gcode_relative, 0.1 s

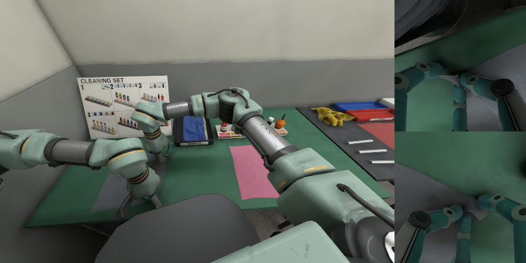R 491 24 14, 2 -3 -100, -48 -88 2, 16, tips 0 -5 145, 30 17 147, -4 8 145. L 326 75 15, -3 -2 -100, 5 100 -2, 19, tips 0 8 146, 29 -17 147, -9 -5 146. Base. Head -17 43. Camera 105 -24 506, 70 -22 -68, -30 -96 0

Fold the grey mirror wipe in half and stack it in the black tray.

T1 G91 G1 X0.0 Y-0.1 Z2.4 A0.0 B0.0 C0.0 S1.4
T1 M100 (thumb) 0.0 -1.4 0.8
T2 G91 G1 X0.0 Y-0.1 Z2.1 A0.0 B0.0 C0.0 S3.8
